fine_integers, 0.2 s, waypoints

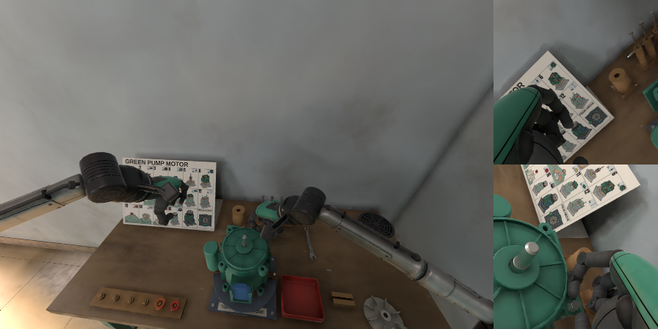R 439 -8 209, 0 -1 -100, 71 71 -1, 1, tips 8 35 106, 28 59 108, 6 44 71, -10 41 63, -21 40 57. L 401 231 318, 1 -1 -100, -99 15 -1, 21, tips 17 -22 106, 17 -72 107, 7 -43 74, -10 -40 66, -21 -39 60. Base. Camera 99 10 692, 82 9 -57, 11 -99 0
43949,-775,20916,12050,28992,-102,130,780,3530,10566,2762,5871,10759,601,4449,7098,-980,4122,6251,-2142,4045,5678,40119,23068,31752,-20482,23811,-138,2069,1651,-2165,10611,1674,-7159,10731,666,-4308,7371,-988,-4028,6618,-2145,-3943,5959,0,0,0

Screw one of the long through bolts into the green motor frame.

43800,-688,20895,12017,29012,-115,58,931,4039,10515,2648,5429,10709,603,4450,7064,-982,4119,6253,-2086,4051,5600,40061,23111,31755,-20481,23810,-140,2135,1646,-2160,10611,1672,-7163,10726,666,-4393,7320,-988,-4001,6546,-2089,-3952,5899,6,7,2
